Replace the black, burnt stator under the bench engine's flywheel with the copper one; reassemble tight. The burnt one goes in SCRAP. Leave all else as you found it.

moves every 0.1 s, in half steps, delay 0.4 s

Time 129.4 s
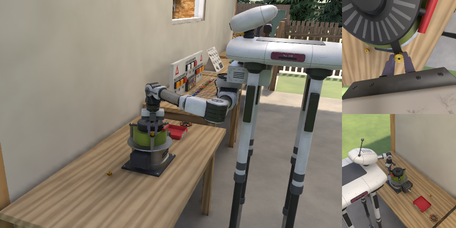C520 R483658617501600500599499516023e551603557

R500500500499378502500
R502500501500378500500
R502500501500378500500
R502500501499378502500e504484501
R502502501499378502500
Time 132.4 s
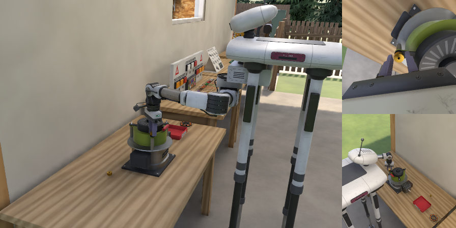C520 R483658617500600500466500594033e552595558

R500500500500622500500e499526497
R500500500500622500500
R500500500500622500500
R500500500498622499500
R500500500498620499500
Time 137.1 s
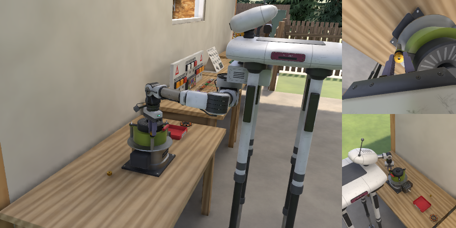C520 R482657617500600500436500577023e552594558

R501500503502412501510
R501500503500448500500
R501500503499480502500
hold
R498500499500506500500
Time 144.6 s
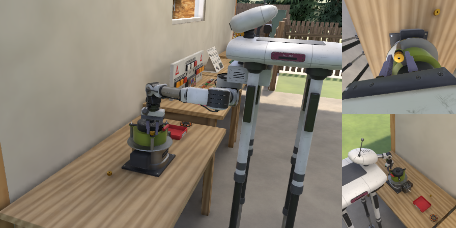C520 R483657617500600500404500528033e553589559

R500500500498614499500
R500500500498614499500
R500500500500612500500
R500500500500612500500
R500500500498614499500
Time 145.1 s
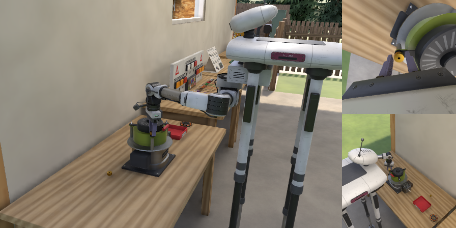C520 R483657617500600500475500597033e552596557

R500500500498614499500
R500500500500614500500
R500500500500612500500e496522501
R500500500498612499500
R500500500498614499500
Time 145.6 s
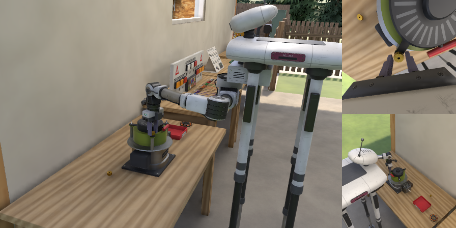C520 R483657617500600500571500571033e552599557

R500500500498614499500
R500500500498614499500
R500500500499610497500
R500500500501600498500
R500500500500582500479
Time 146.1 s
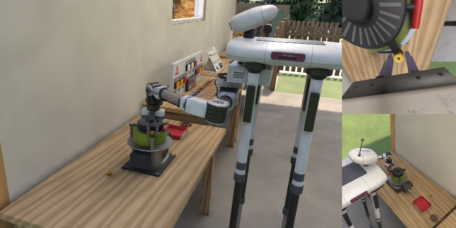C520 R483657617500600500597500476033e551604557

R500500500500548500500
R500500500500518500500
hold
hold
hold
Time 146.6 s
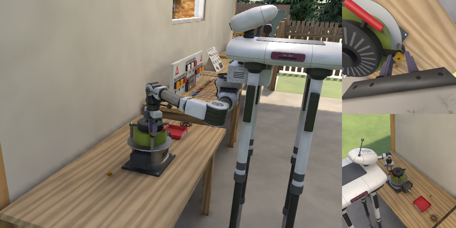C520 R483657617500600500544500410033e551606557

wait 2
R500500500500466500500
R500500500500430500500
R500500500500402500500e500496500
R501500498500388500500
R501498498500382500500
R501498498500380500500
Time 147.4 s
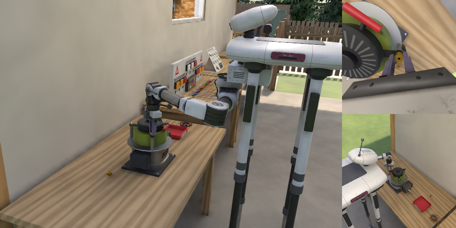C520 R483657617500600500549500413023e551606557

R501498498502380501500
R501498498499380502500e502488501
R501498498499380502500
R501496498500380500500
R501496498500380500500
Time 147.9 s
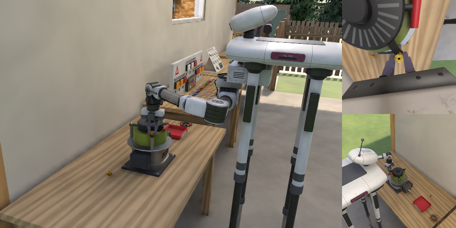C520 R483657617501600500600499493023e551603557

R503496499499380502500
R502496501499380502500
R502496501500380500500e504486499
R502496501500380500500
R502494501499380502500
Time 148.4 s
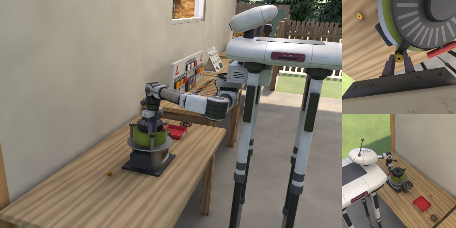C520 R482657617501600500552500585023e551599557

R502494501501380503500
R502496501502384501500
R500500500503396499500
R500500500500414500500
R500498500500448500500
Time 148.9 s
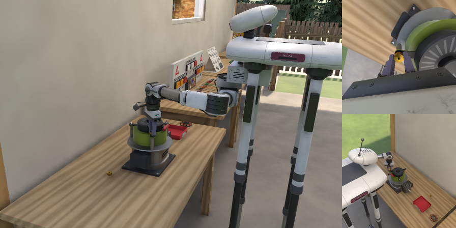C520 R482657617500600500448500585023e552594558

R502498501500480500500
hold
hold
R500484500
R500466500e501492503
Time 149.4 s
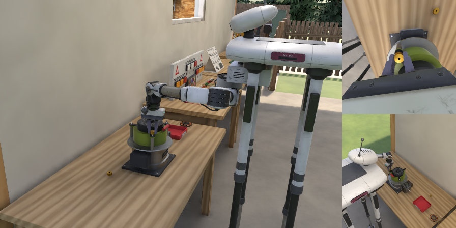C520 R483656617500600500402500520023e553588559

R502442501
R501430496500506500500
R501444471498532499500
R502474442498562499500
R502510416501588498500
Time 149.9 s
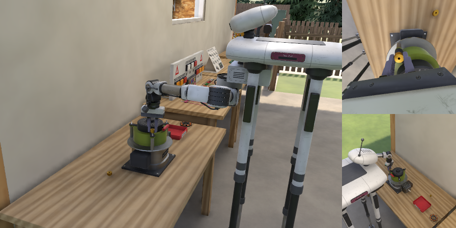C520 R482653617500600500402500518023e553587559

R502536402500604500500
R504560398500610500500
R504574398498608499500
R504584404498604499500
R502590410497598501500
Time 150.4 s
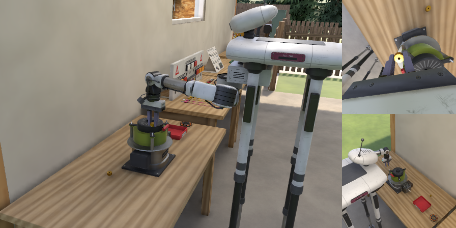C520 R483643606500600500416500555023e560588557

R501598418499588502500
R503604425500580500500
R502610435498570499500
R501616446497558501500
R500620460499544502500
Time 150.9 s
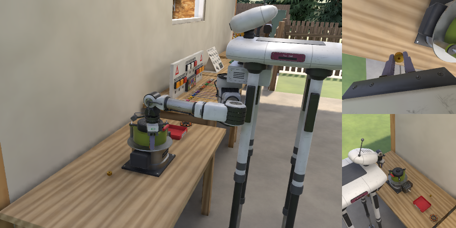C520 R484663581500600500496500600023e571605553

R500618473499532502500
R499602485500518500500
R498582493e493546508
R499554497500502500500
R500532500
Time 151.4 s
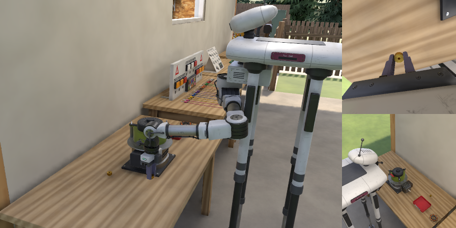C520 R484693565500600500552499585023e574619553

R500512500
hold
R500506500500500500500
hold
R500506500500500500513
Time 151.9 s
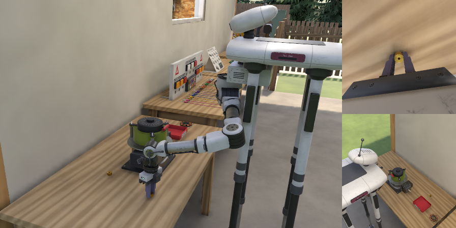C520 R484712563500600500560499580023e572629554

hold
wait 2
R499500502
hold
R500496500
R500482500
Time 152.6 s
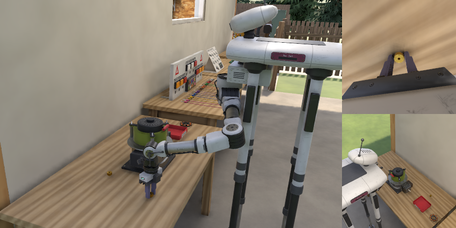C520 R484713563501600500560499580036e572629554

R499462502
R501430503
R502400507500500500524
R499382516
R498376527e504446495
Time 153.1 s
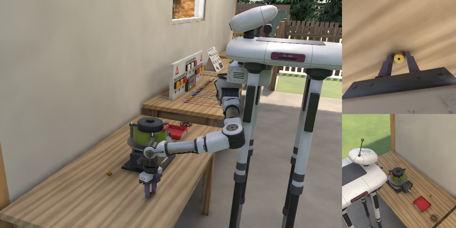C520 R484711563500600500560500580036e572629554

R498378539e497444497
R497384549
R496390564
R495394574
R494404584
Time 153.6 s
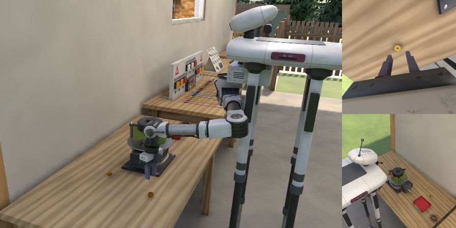C520 R484685566500600500559500580036e574616552

R493412592
R493422601e452460512
R491430606
R491442613500502500500
R491452619
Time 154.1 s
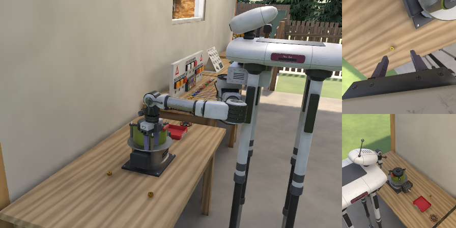C520 R483656583500600500559500581060e569600553

R490462623
R490474623
R492492623
R492508617
R493524588
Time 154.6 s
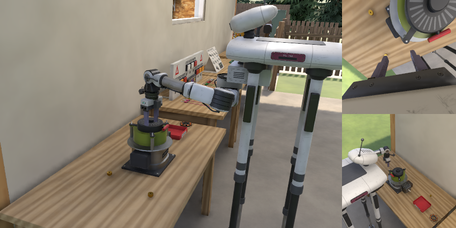C520 R481638612500600500560500580060e554589558

R495534553
R499528523
R499516508
hold
R498502499
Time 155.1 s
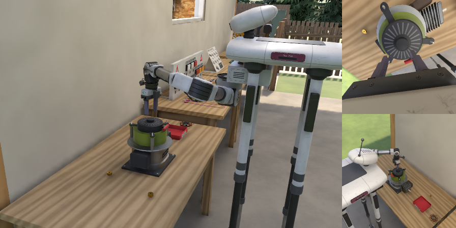C520 R479637642500600499560501580060e534583569

hold
hold
hold
hold
R500502500
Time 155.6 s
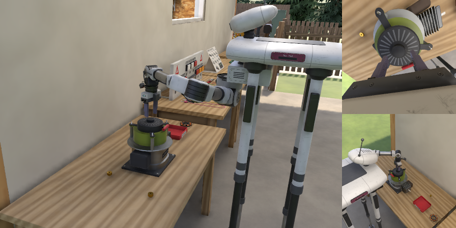C520 R478642645500600500560500580060e531585570

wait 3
R499508502
R497518503
R497528501
R498532499
R500526500
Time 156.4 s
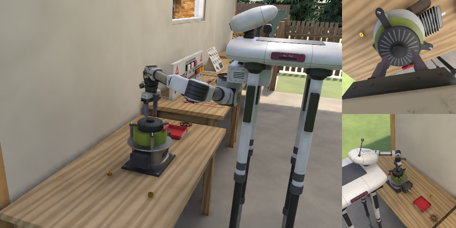C520 R478642645500600500560500580060e531585570

R499518502
hold
R500502500
hold
R500500500500500500468
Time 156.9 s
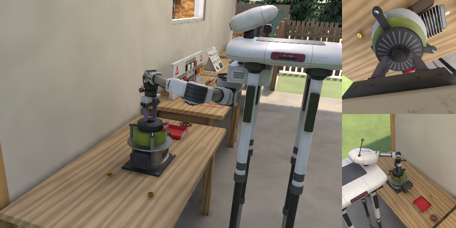C520 R478648645500600500560500580060e530588570

hold
hold
hold
hold
hold
hold
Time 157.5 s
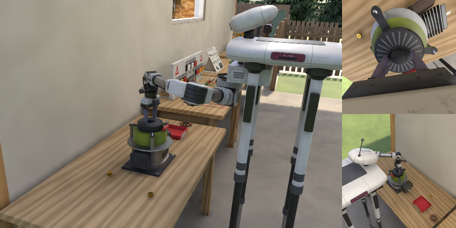C520 R478649645500600500560500580055e530588570

hold
R500484500
R500466500
R499448497
R495436490
R476436457
R456446423
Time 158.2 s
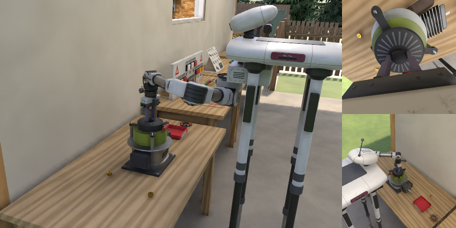C520 R478647645500600500560500580041e530588570

R441464397
R434478386
R433492384
R431502381
R431512381
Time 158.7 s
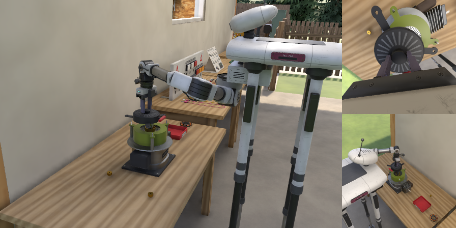C520 R471633634500600500560500580041e534583569

R433524384
R433538388
R436554393
R442574406499500502500
R451592419
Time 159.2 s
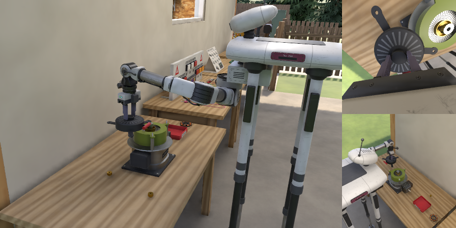C520 R453633603501600500560499580041e536586567

R467610447
R481622473
R492626491
R496626499
R497624501500500500500
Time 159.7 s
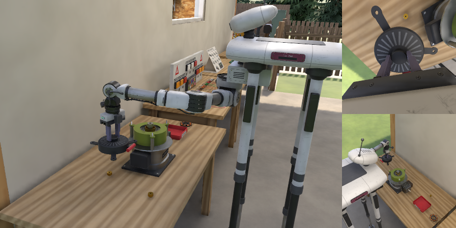C520 R439652578500600501560499580041e530597568

R499618502
R499602502
R500582500
R500552500
R500528500
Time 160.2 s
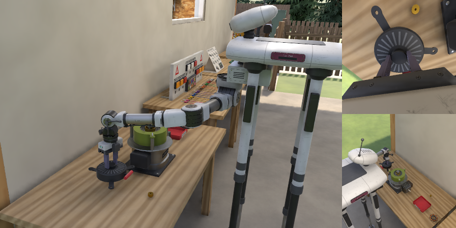C520 R437686576500600500560500580041e528613569

R500512500
R500508500
R500504500
hold
hold
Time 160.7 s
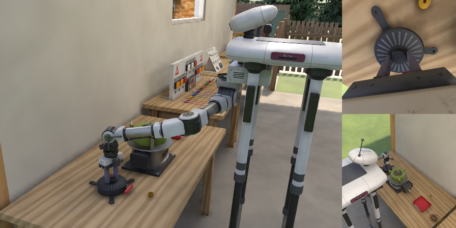C520 R437702576500600500560500580041e526623571

R502502501500500500515
hold
hold
R500502500
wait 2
R500490500
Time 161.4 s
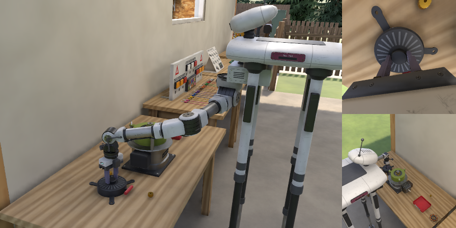C520 R437703576500600500560500580044e526623571

R500474500e503496497
R503444503
R507410511500504500500
R513388523500512500523
R523380539500522500500
R532388557501530498500
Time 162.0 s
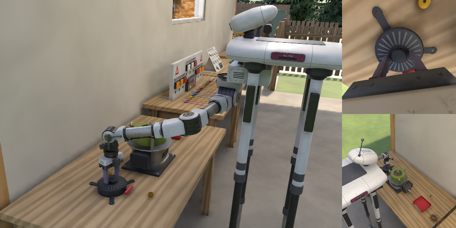C520 R437701576500600500560500580056e526623571

R542396570501536498500
R549408583501544498500
R555420591501548498500
R557432598501552498500
R561440604500556500500
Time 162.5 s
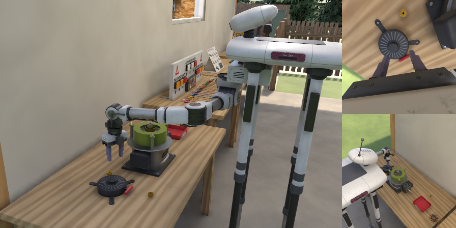C520 R442673584500600500571500571062e531609566

R564450609500558500500
R565460611501560498500
R564474613501560498500
R566486616501562498500
R562506608501558498500
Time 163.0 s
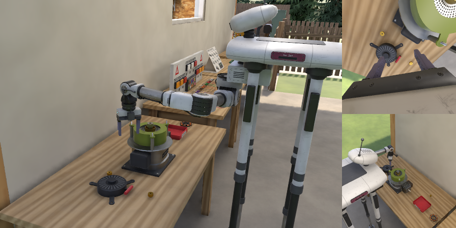C520 R456652608499600500594501533079e536597564

R554532593501550498500e465524518
R537546567501534498500
R517544533
R504530508
R500514500502500501500
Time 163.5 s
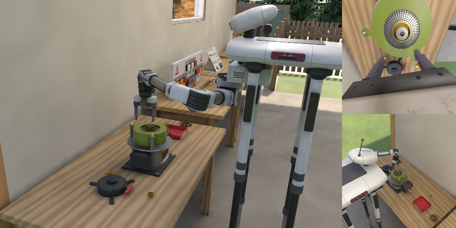C520 R473646637499600499598500480079e532594567

hold
hold
hold
hold
hold
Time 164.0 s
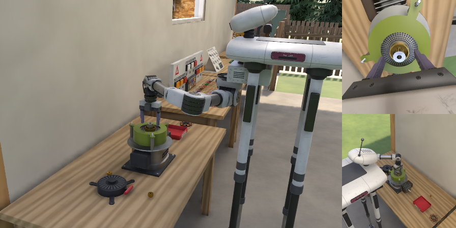C520 R478655645500600500594500465079e528599569

hold
R501510498500502500500
R501520498500504500500
R501530498
R500532500
R500528500
R500518500500500500517
hold
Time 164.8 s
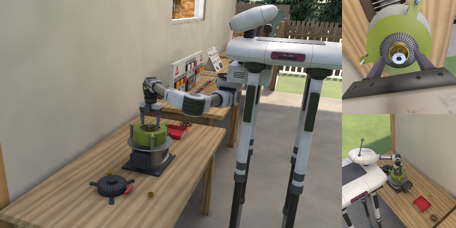C520 R478658645500600500593500464079e528600569

R500502500
hold
hold
hold
hold
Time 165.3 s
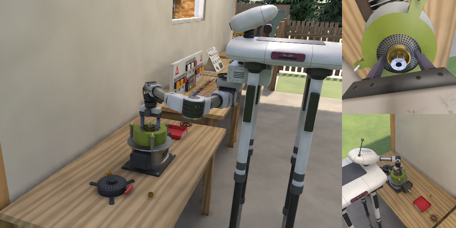C520 R478663645500600500593500463079e528603568

hold
R500486500
R500468500
R500448500
R502434501
R501414503
R499396504
R485392514
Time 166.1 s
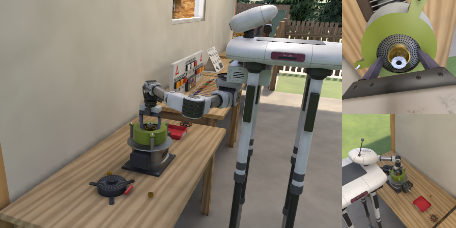C520 R478660645500600500593500463093e528602568

R467402529
R438426554
R413452573
R402474582
R399488585
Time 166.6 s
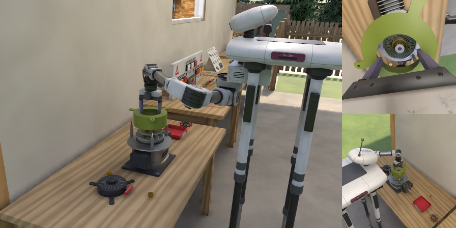C520 R477637646500600500593500464093e528590571

R399502585
R399514585
R402530582
R408546575502500501500
R431570558
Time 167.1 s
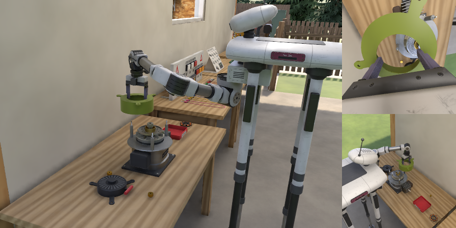C520 R456626664501600500593499464093e509583592

R455594536
R476610515
R491616503
R499618497
R501618498
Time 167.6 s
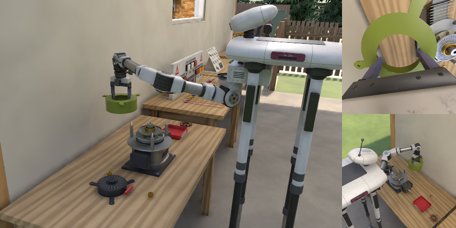C520 R433636685501600500593499464093e495589619

R500616500
R500614500
R500612500
R500604500
R500580500
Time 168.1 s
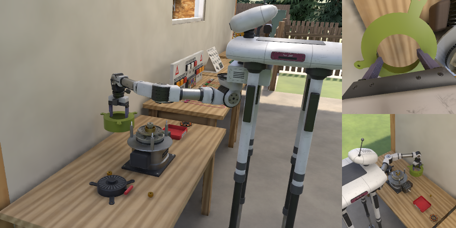C520 R430666687501600500593499463093e492604620

R499554497
R500528500
R500514500
R500506500
R501506498
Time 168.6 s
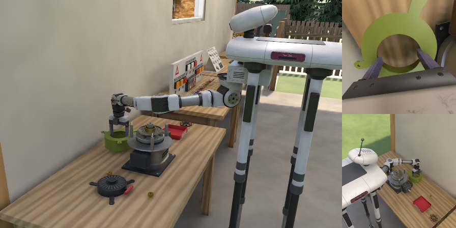C520 R430695687501600500593499463093e492618622

hold
hold
R500504500500500500490
R500504500500500500490
R500504500500500500490
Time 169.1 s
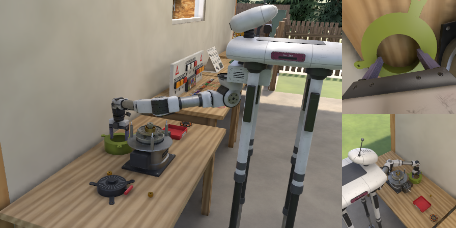C520 R430699687500600500593500463093e492620623

hold
R500502500500500500497
hold
R500490500
R500476500
R503446499
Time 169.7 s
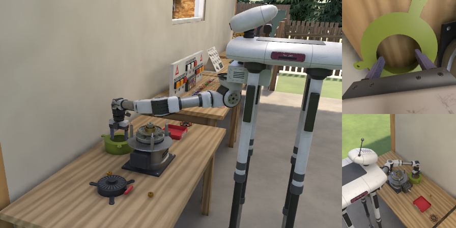C520 R430700687500600500593500463083e492621623

R505414497500502500500
R509388492500508500468e504450474
R517378487500514500500
R526376479501522498500
R535378471498530499500
